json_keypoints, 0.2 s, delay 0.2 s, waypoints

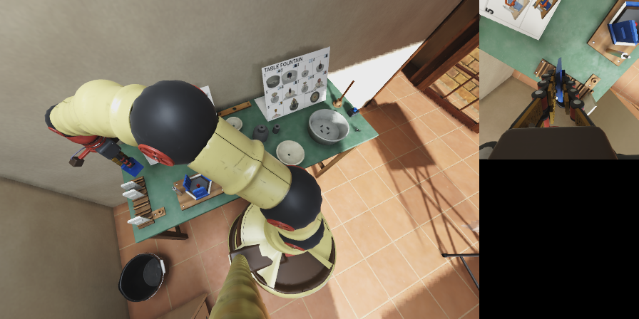R 421 535 248, 1 2 -100, -71 -71 -2, 10. Camera 35 184 903, 40 -11 -91, -26 -97 1
{"arm": {"points": [420.1, 532.3, 367.7, 431.4, 545.3, 248.1, 410.3, 524.2, 247.5]}}

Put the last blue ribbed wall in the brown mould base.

{"arm": {"points": [385.5, 382.3, 379.6, 384.5, 392.6, 259.6, 384.2, 372.6, 259.6]}}
